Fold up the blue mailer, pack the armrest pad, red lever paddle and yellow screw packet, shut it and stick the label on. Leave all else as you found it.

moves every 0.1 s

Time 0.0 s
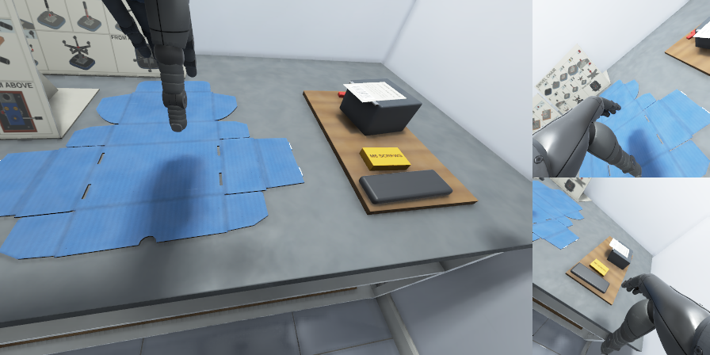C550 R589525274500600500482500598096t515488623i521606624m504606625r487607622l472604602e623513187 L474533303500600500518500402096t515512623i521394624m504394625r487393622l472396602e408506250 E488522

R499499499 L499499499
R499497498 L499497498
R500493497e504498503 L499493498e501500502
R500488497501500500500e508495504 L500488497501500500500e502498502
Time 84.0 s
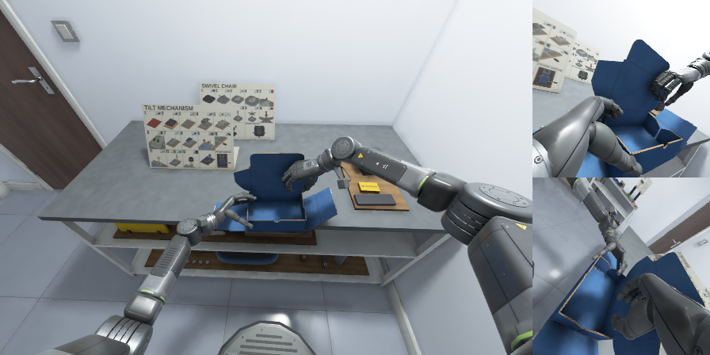C546 R525637364490599512401490505033t516526624i521572625m504575624r488577622l472578609e591578296 L481657355593536505494531405089t516512623i521409626m505408625r493404620l472409608e422634255 E504545

R539484506497500506500i500505501m500501501
R540488503498501503500
R541496499499501503500
R541502495500500505500
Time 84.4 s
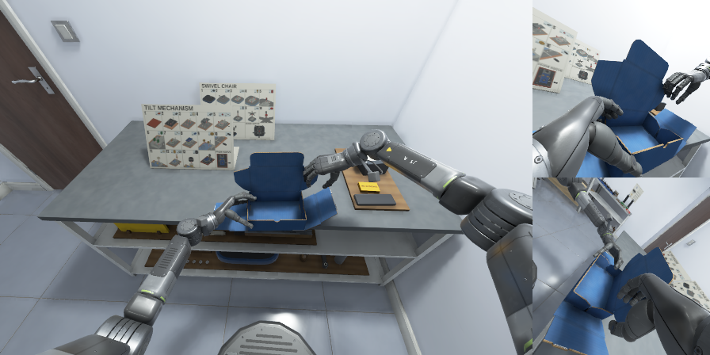C546 R542633365484598510402483506042t515518625i521576626m504576625r488577622l473578609e598578292 L481657355593536505494531405088t516512623i521409626m505408625r493404620l472409608e422634255 E504545

R542507491500500507500 Lt499497501
R541510489500501508500
R541511489500501508500
R540512489501501508500
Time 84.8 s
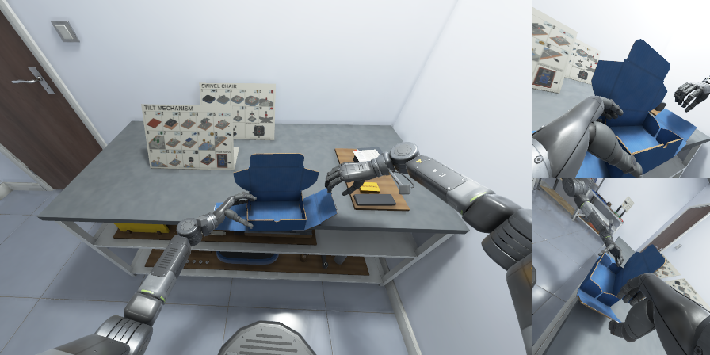C546 R560637360473596511404472507043t515518625i521576626m504576625r488576622l472578609e606582284 L481657355593536506494531405089t516512623i521409626m505408625r493404620l472409608e421634255 E504545

R535517491501501509500
R530523493500500510500
R516528497500500509500
R506529499500500506500
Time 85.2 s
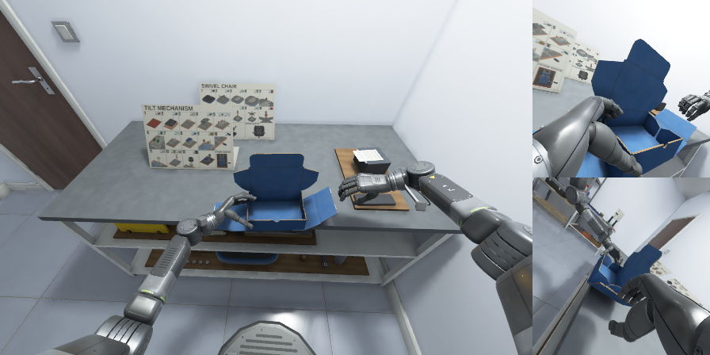C546 R570647358460591512409459507043t515518625i521576626m504576625r488576622l472578609e604588282 L481657355593536506494531405089t516512623i521409626m505408625r493404620l472409608e421634255 E504545

R499525500500500503500
R498516501
R498507501
hold
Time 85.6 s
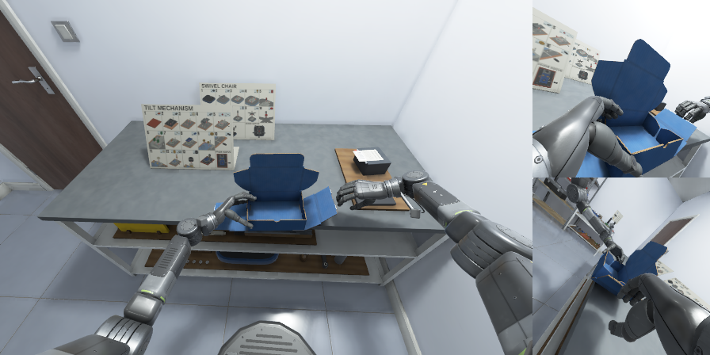C546 R569653358458590512410457507043t515518625i521576626m504576625r488576622l472578609e599592285 L481657355593536506494531405089t516512623i521409626m505408625r493404620l472409608e421634255 E504545

R499500500
hold
R498499501
R495498501
R490495501
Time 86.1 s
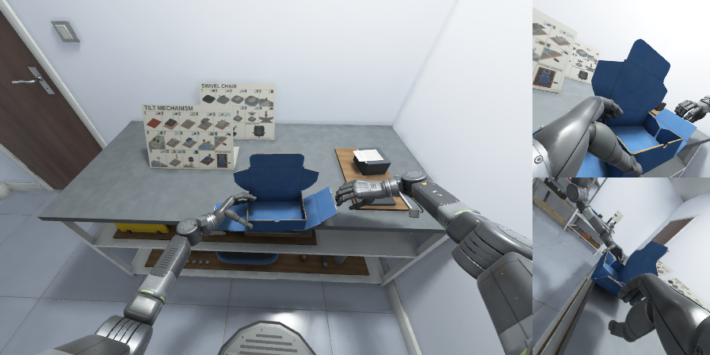C546 R569653358458590512410457507043t515518625i521576626m504576625r488576622l472578609e599592285 L481657355593536506494531405089t516512623i521409626m505408625r493404620l472409608e421634255 E504545

R484492501
R478490501
R476489501500499500500
R475489500
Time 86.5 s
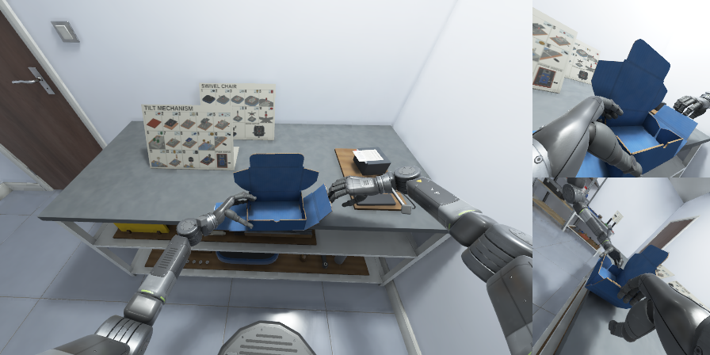C546 R560648358458590512410457506042t515518625i521576625m504575625r488576622l472578609e602591283 L481657355593536506494531405088t516512623i521409626m505408625r493404620l472409608e421634256 E504545

R474491500
R474494500
R472496500m500501501
R471498500499499498500
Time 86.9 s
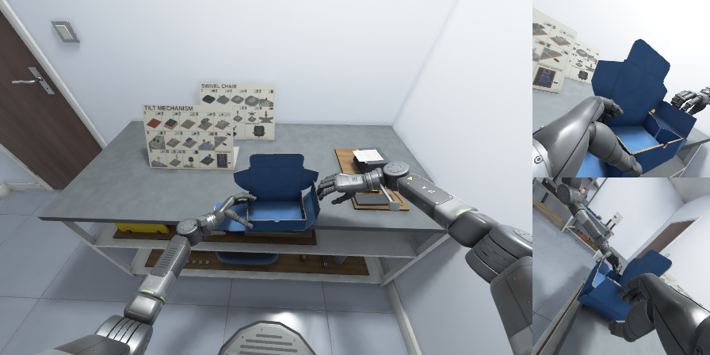C546 R549644358458590512410457506043t515518625i521576625m504577625r488576622l472578609e603591282 L481657355593536506494531405088t516512623i521409626m505408625r493404620l472409608e421634256 E504545

R471500501499498497500
R470499501500497497500m500499500
R469497502500497496500
R470499501500498494500
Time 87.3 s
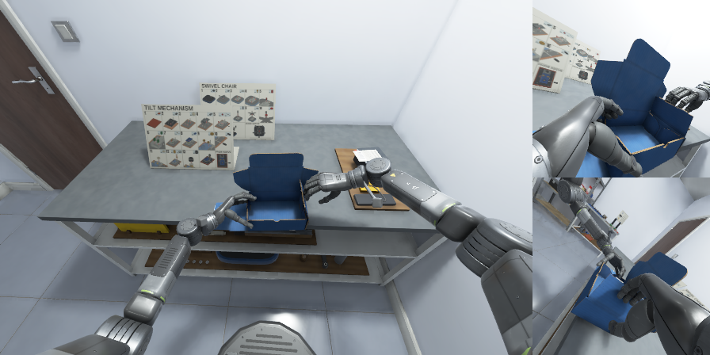C546 R537644358463592510407462503042t515518625i521575625m504575625r488576622l472578609e600590285 L481657355593536506494531405089t516512623i521409626m505408625r493404620l472409608e421634255 E504545

R471505501500498490500
R473511500499499486500
R475517500499500482500
R479520500500500479500i500506501
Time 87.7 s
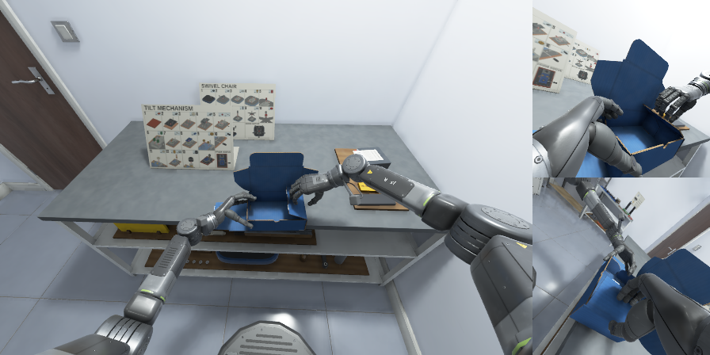C546 R527650358484598509401483502041t515518625i521571625m504576626r488576622l472578609e595587291 L481657355593536505493531405089t516512623i521409626m505408625r493404620l472409608e421634256 E504545

R485522500500500476500
R491520500499500475500i500507501
R497515501500500479500
R500512501500500485500t500502500
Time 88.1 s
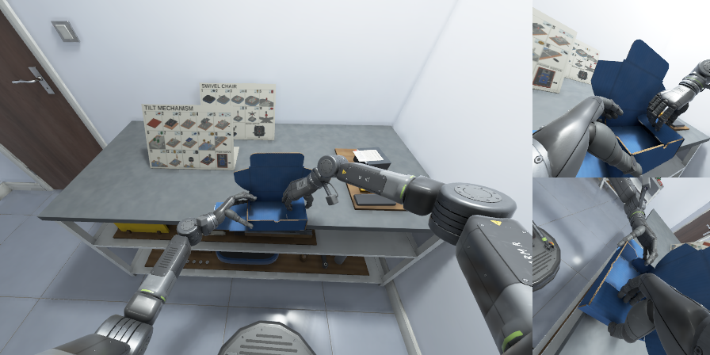C546 R525656358515598509401515502046t515515625i521578626m504576625r488576622l472578609e586580298 L482657355593536505493531405089t516513623i521409626m505408625r493404620l472409608e422634256 E504545

hold
R501503500500500497500i500499499r500498500l500499500
R501502500500500499500t500507499i500496499m500499500r500495500l500495500
Rt501511498i500494499m500497499
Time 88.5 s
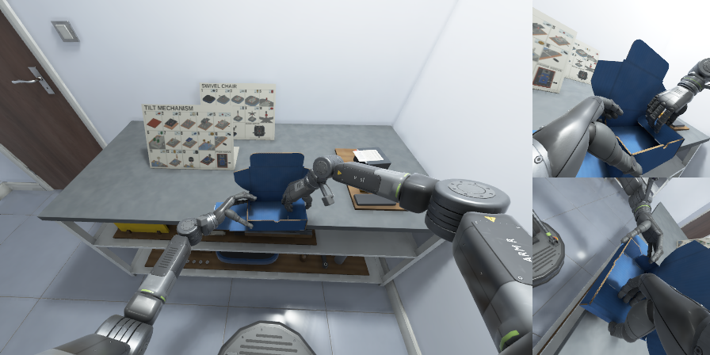C546 R526657358519598509402519502044t515517625i521576625m504575625r488573622l472575609e584579300 L481657355593536505493531405089t516513623i521409626m505408625r493404620l472409608e422634256 E504545

R501502500t501515497i500493499m500496499
R502505501499500499500t502526494i500488498m500493499
R503510501499500498500t503536489i500483496m500491498
R503514502499500497500
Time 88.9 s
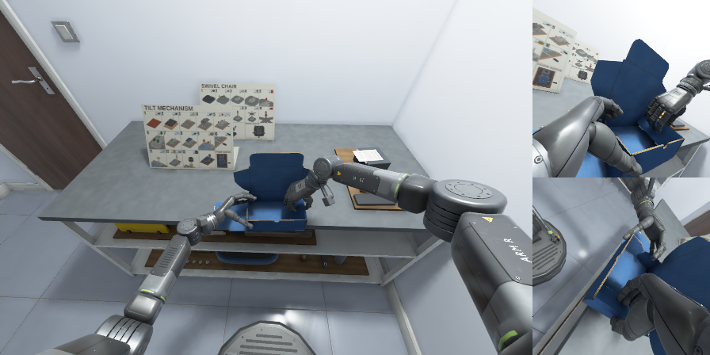C546 R528660359522597508402522502024t516528623i521566623m504568623r488572622l472573609e583579300 L481657355593536505493531405089t516513623i521409626m505408625r493404620l472409608e421634256 E504545

R502517502500500497500t503533488i499485496m500492498r500496500l500496500
R501518501500499496500i499487497m500493499r500494500l500494500
R501517501499499496500t503525490m500494499r500493500l500493500
R499513501t503523490i500494499m500495499r500494500l500494500
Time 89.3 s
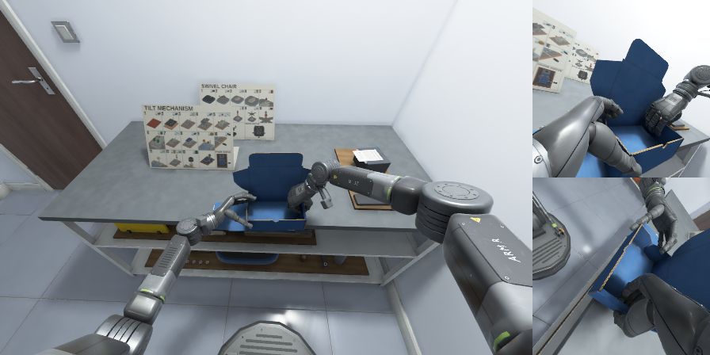C546 R530665360527596508404527502006t516537621i520557621m504560622r488565622l472567610e581581301 L481657355593536505493531405089t515513623i521409626m505408625r493404620l472408608e421634256 E504545

R499509500t502523491i500492499m500496500r500495500l500495500
R500507500t503525489i500492498m500496500r500496500
R501507500500500501500t503526489i500491498m500496500r500497500l500497500
Rt503527488i500490497m500495499r500497500l500497500
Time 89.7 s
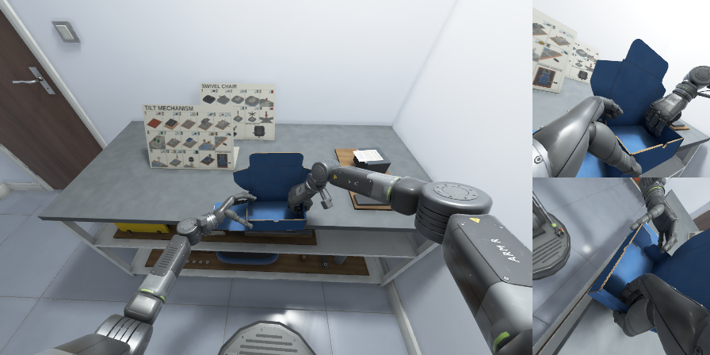C546 R530665360527596509404527502005t516538621i521557622m504558623r488560622l473562610e581582301 L481657355593536505493531405089t515512623i521409626m505408625r493404620l472408608e421634256 E504545

hold
R501508500499500501500
Rt503527487
hold
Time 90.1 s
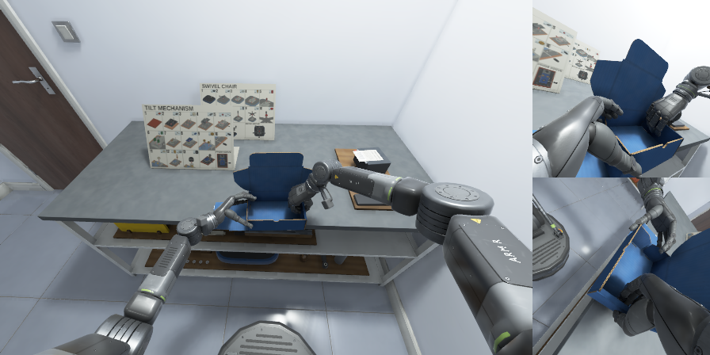C546 R530664360526596509403525502005t516537622i521556623m504558623r488559622l473560609e581582301 L481657355593536505493531405089t515512623i521409626m505408625r493404620l472408608e422634256 E504545

hold
Li500498500m499498500r498507501l501501500
L501507499t500499500i500492499m499492500r498500501l500494497
L503507499t500502499i500485498m499485499r497493501l500491496
L504507500t500503498i500485497m499485498r496491500l499487494
L506506500r495493500l500489494
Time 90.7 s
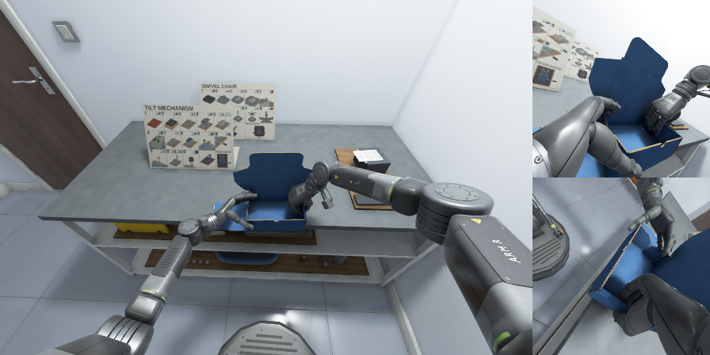C546 R530664360526596509403525502005t516537622i521556623m504558623r488559622l473560609e581582301 L483657355593536505493530405096t516514622i521393623m505393624r493395620l471397603e422634256 E504545

L506505500r494493500
L505502500r493494500
L502498500r492496500
L497492499r491498500
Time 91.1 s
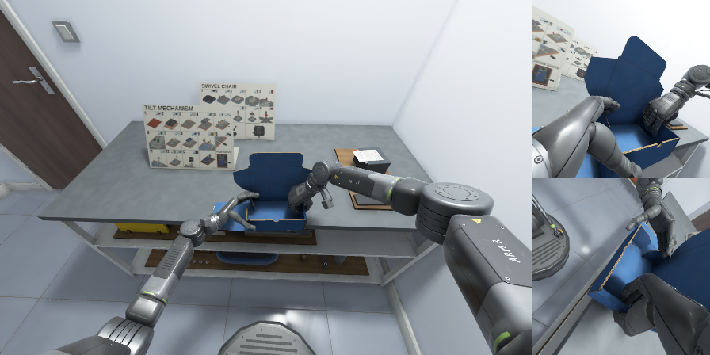C546 R530664360526596509403525502005t517537622i521556623m504558623r488559622l473560609e581582301 L484656354593536505494529405096t515515621i521391623m504391623r489388620l472392600e422635255 E504545

L493485497r493500500
L490480494r496501500
L489480493r501502500l500501500
L493488496r502502500
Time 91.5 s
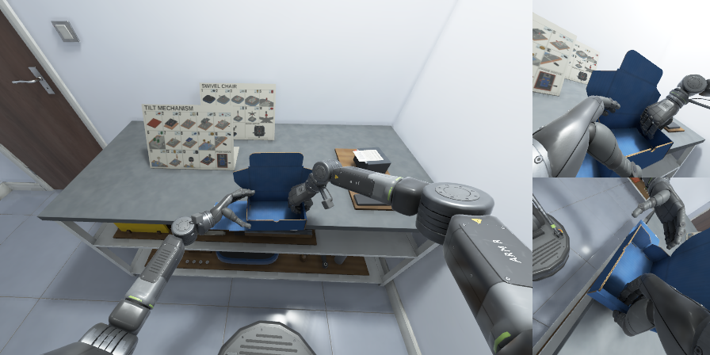C546 R530664360526596509403526502005t517537622i521556623m504558623r488559622l473560609e581582300 L480648351593536504494528404096t515515621i521391623m504391623r484389620l471393600e416633252 E504545

L498495499r503502500
Lr503501500
hold
Lr501500500
L500500502e493497503
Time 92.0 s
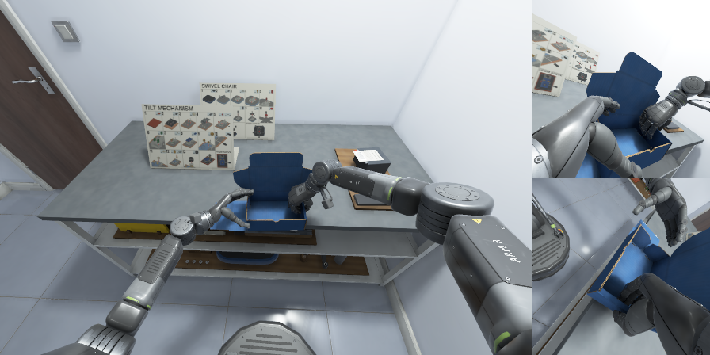C546 R530664360526596509403525502005t517537622i521556623m504558623r488559622l473560609e581582300 L480648350593536504494528404096t515515621i521391623m504391623r488390620l471394600e414633251 E504545

Le486494505
Lt500499501i500503501m500502501r500502501l500502502e485493505
R502507500 L502499500501500503500t500497502i500505502m500504502r500504502l501503503
L505498499503500506500
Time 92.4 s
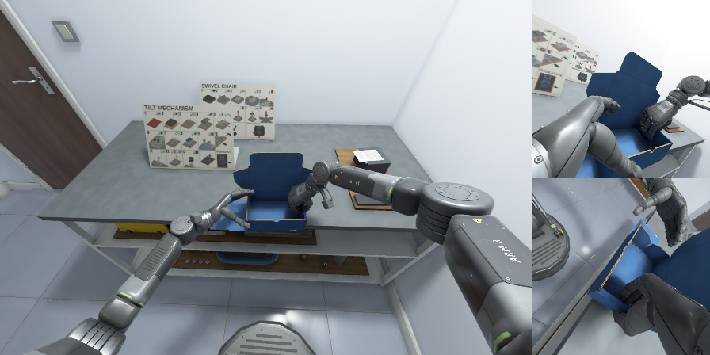C546 R530664360526596509403526502005t517537622i521556623m504558623r488559622l473560609e581582300 L481648350593537504493528404096t515514622i521394623m504393624r488392621l471395601e409631253 E504545

L509496497505500511500t500496502m500504501r500504501l501503502
R502506499 L511495496506499514500t500496501i500501501m500505500r500505500l500504502
L513493495508499516500i500504501m500505500l500504502
R501506500 L514493495508500516500t500494501i500508501m500505500r500504500
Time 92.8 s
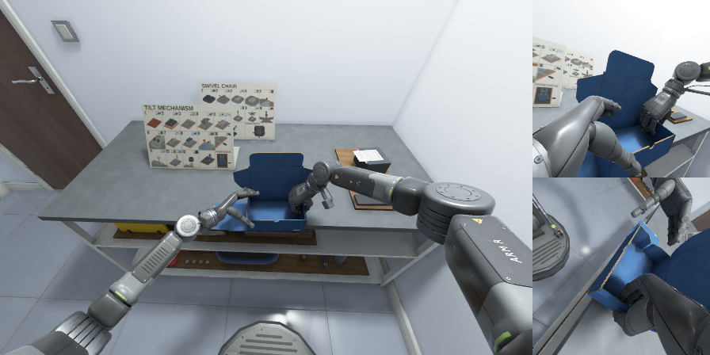C546 R530664360526596509403525502005t517537622i521556623m504558623r488559622l473560609e582582300 L485647349584554509488535407096t515510624i521397625m504398625r488398622l472400605e402627255 E504545

R501505500 L514493494508500515500t500494501m500505500r500505500l500498499
L514493494509500516500i500504500m500505500r500505500
R502504499 L514494494508499516500i500504500m500505500r500505500
L514494496508499517500i500504500m500505500r500505500e521512494
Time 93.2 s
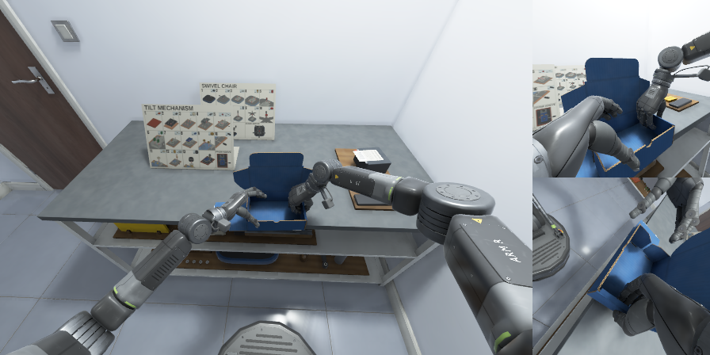C546 R530664359526596508403526502005t517538622i521557623m504558623r488559622l473560609e582582300 L490644346570570517479542412084t515504625i521405626m504404625r488404622l472398604e406629254 E504545

R501504500 L513495495508499517500i500504500m500505500r500505500l500496498e519509497
R501503500 L514494495509499516500t499499499i500504500m499505500r500505500
L515495495508498514500t500497500i500504500m499505500r500505500
R501503501 L517496496506496513500t500496500i500504500m500505500r500505500
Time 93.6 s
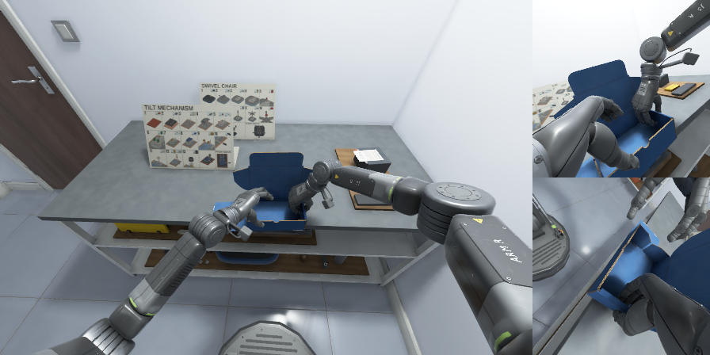C546 R530664359526596508403526502005t517538622i521557623m504558624r488559622l473560609e582581300 L495642344552581527471547417076t515502625i521410626m504411625r488410622l472395602e415633252 E504545

R501503502500499500500 L520498497505494510500t500496500i500504500m500505500r500505500
R501503503i499489495r500495498 L523499498504492508500i500504500m500505500r500505500e539510491
R501503503500499500500 L524500498503491507500t500497500i500504500m500505500r500505500e536507494
R501503503500499499500 L523500499504491506500t500497500i500504500m500505500r500505500e533504496
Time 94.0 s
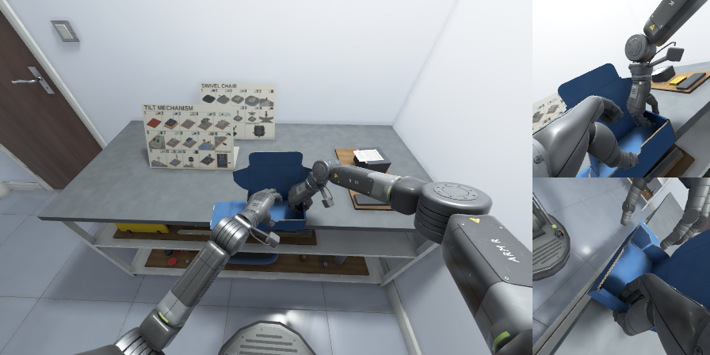C546 R530664360525596509403525501005t517538622i521557623m504558624r488558621l473560609e580582300 L504642344538585537474548416067t515498625i521415626m504417625r488416622l472395602e431637249 E504545

R502503504500499499500 L524500499504491506500t500497500i500504500m500505500r500505500e532503497
R502502504500499500500 L524500499504491506500t500497500i501505500m500505500r500505500e531501498
R502503504500499500500 L523499499504491506500t500497500i501505500m500505500r499505500e529499501
R501503504500499500500 L523499499504491507500t500497500i500505500m500505500r499505500e527498503
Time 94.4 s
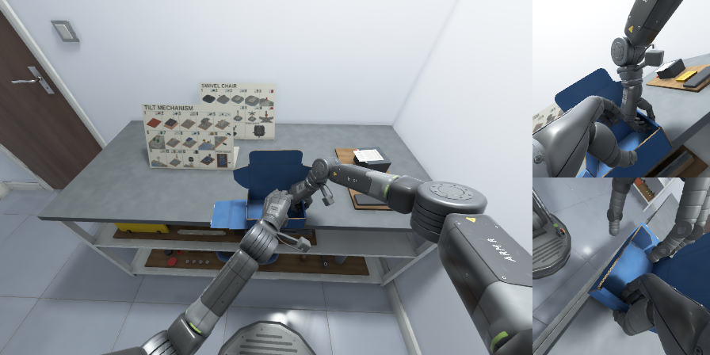C546 R530664362526596509403526499004t517538622i521557623m504558623r487558621l473560609e578582301 L514642343525585546481551416057t515494625i521421626m504423625r488422622l472395602e444638248 E504545

R501503503500499500500t502528487i499486495m501492497l500498500 L523500499504491507500t500497500i500505500m500505500r500505500e526497505
R501503503500499500500 L523500499503491506500t500497500i500505500m500505500r500505500e524495508
R501503503 L522501501503492505500t500496500i500506500m500505500r500505500e520494513
R501505503 L520502505503494504500t500496500i500506500m500505500r500505500e515494517
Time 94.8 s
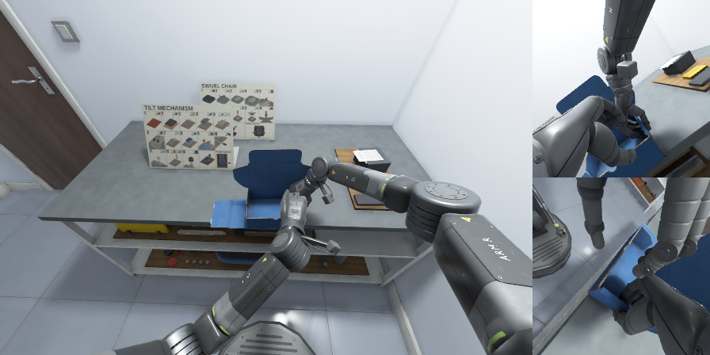C546 R530664363525596510403525497004t517538622i520557623m504558624r487557621l473559609e577583301 L523642344511584552487553417047t515491625i521427626m504429625r488429622l472395602e454636251 E504545

R501506502 L517504508t500496500i500506500m500505500r500505500e509494520
R501507500 L510503506t500496500i500506500m500505500r500505500e504495514
L503502503t500495500i500506500m500505500r500505500e500498505
Lt500495500i500506500m500505500r500505500
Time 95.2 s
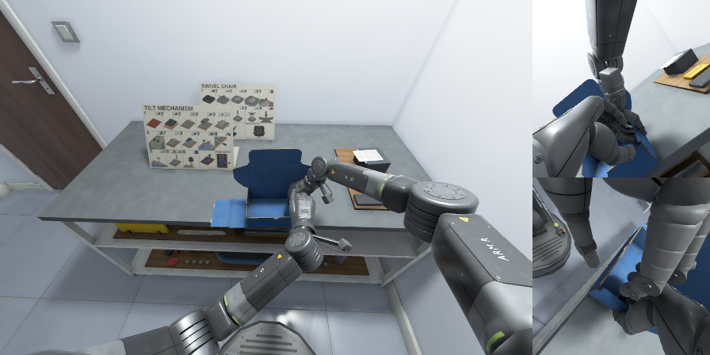C546 R529664364525596510403525497004t517538622i520557623m504557624r488557621l473559609e576583302 L528644346508584554488555417036t515486625i521435626m504435625r488435622l472395602e456634257 E504545

R502507500 Lt500495500i500506500m500505500r500505500
Rt502529486r500498500 Lt500495500i500506500m500505500r500505500
Lt500494500i500506500m500505500r500505500
L499500501t500494500i500506500m500505500r500505500
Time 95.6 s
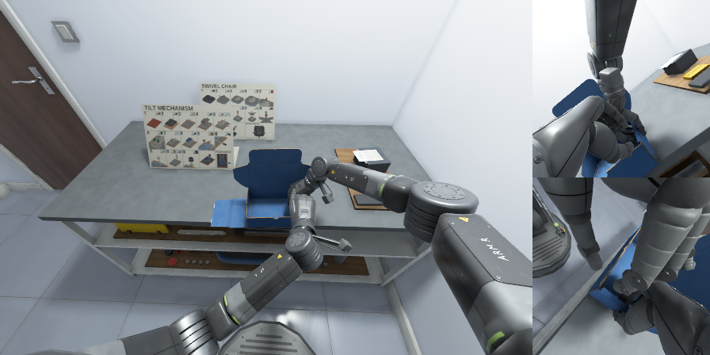C546 R530664364525596510403525497004t517538622i520557623m504557624r487557621l473559609e576583302 L528644346508584554488554417023t515480625i521442626m504442625r488441622l472395602e456634257 E504545

Lt500494500i500506500m500505500r500505500
L498499501t500494500i500506500m500505500r500505500
Lt500494500m500505500r500505500
Lt500494500
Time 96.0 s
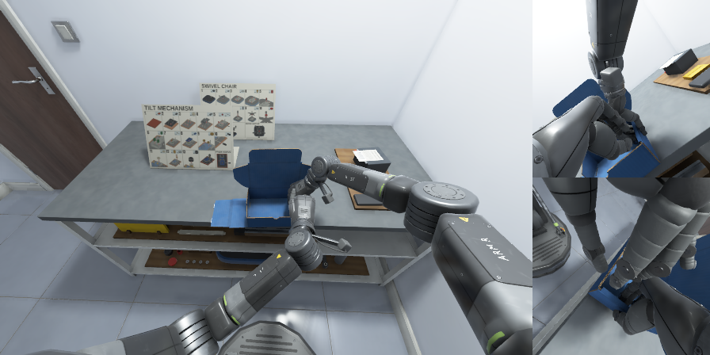C546 R530664364525596510403525497004t517538622i520557623m504557624r487557622l473559609e576583302 L528644346508584554488554417009t515472625i521448626m504448626r488447622l472395602e456634257 E504545

Lt500494500
Lt499494500
Ll500509505
Ll497512506
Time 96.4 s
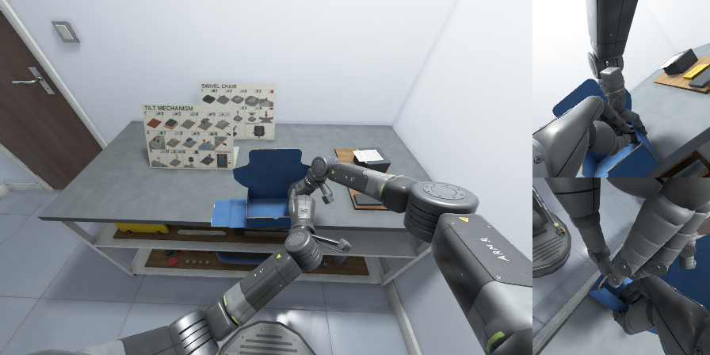C546 R530664364525596510403525497004t517538622i520557623m504557624r487557622l473559609e576583302 L528644346508584554488554417001t515466625i521450626m504450625r488449622l472397603e456634257 E504545

Ll496513506
Ll497514505
Ll498514504
Ll499514503
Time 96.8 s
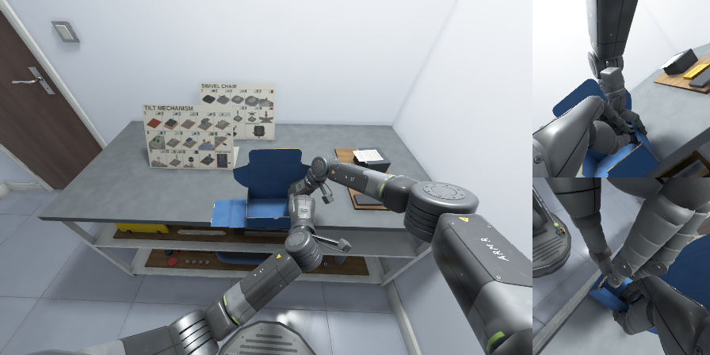C546 R530664364525596510403525497004t517538622i520557623m504557624r487557622l473559609e576583302 L528644346508584554488554417000t515465625i521450626m504450625r488449622l468415611e456634257 E504545

Ll499514502
Ll501514501
Ll502512500
hold
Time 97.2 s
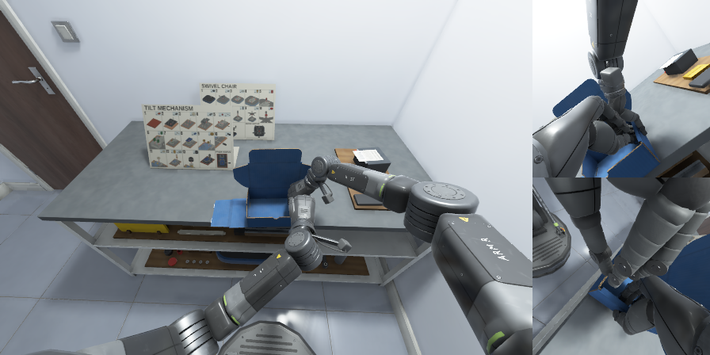C546 R530664364525596510403525497004t517538622i520557623m504557624r487557622l473559609e576583302 L528644346508584554488554417000t515465625i521450626m504450625r488449622l468433612e456634257 E504545

Ll502505499
Ll502504499
Ll502504499
L502501502t501493500l503510498
R502508500 L505503506500502500500l502508498e499498510
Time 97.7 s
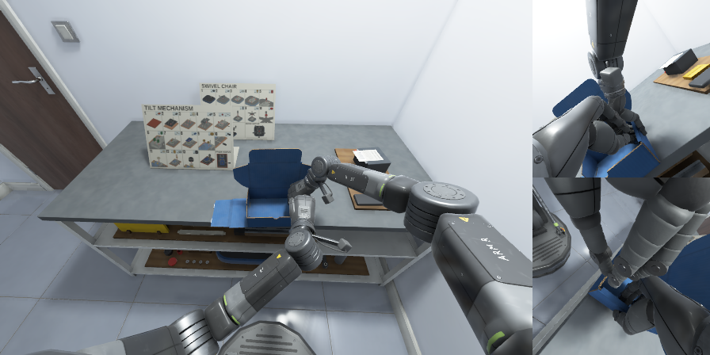C546 R530664364525596510403525497004t517538622i520557623m504557624r487557622l473559609e576583302 L528644346508584554488554417000t514464625i521450626m504450625r488449622l471440611e456634257 E504545

R502509500 L507507510500503500500t500493500e495496518
L507512513t501493497i499504498m500502499e494494522
Rt503529486m500494498r501495498 L506515512t501489495i499507497m500503498e495493520
L503516508499501500500t501493497i499505498m500502499e493494517
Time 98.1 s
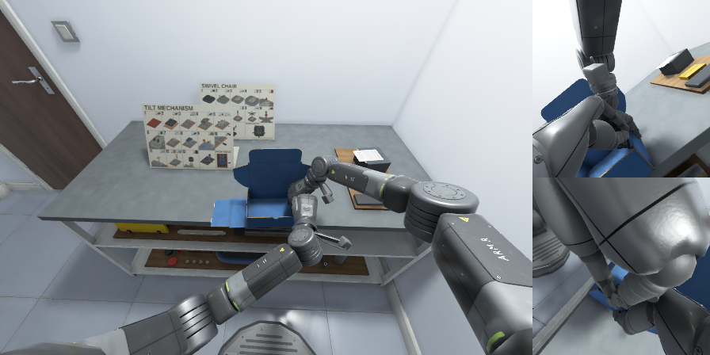C546 R530664364525596510403525497004t517538622i520557623m504557624r487557621l473559609e576583302 L531648350509584554486555417000t515458624i521449626m504450625r488449622l473447609e455632266 E504545

R502509500 L500515504t501496499i500503499m500501500e492496512
L499513502t501497499e494498508
L499510501e495498506
L498510501t502487494i499509496m501503498e495498506
